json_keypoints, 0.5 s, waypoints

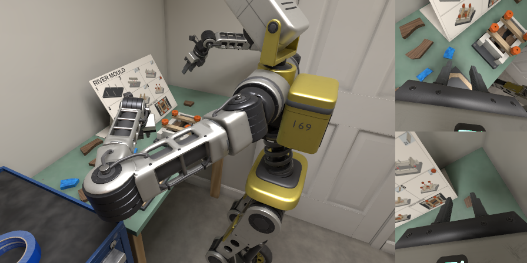R 530 -347 205, 58 -10 -81, -18 -98 0, 42. L 427 156 137, 38 -45 -81, -77 -64 0, 42. Base. Camera -71 671 614, 39 -74 -55, -88 -48 2
{"right": {"points": [461.1, -335.1, 302.0, 536.0, -316.9, 204.8, 525.0, -377.9, 204.8]}, "left": {"points": [381.8, 210.5, 234.2, 403.2, 136.5, 137.1, 450.8, 176.3, 137.1]}, "base": [0.0, 0.0, 0.000]}

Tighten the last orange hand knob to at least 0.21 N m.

{"done": true}
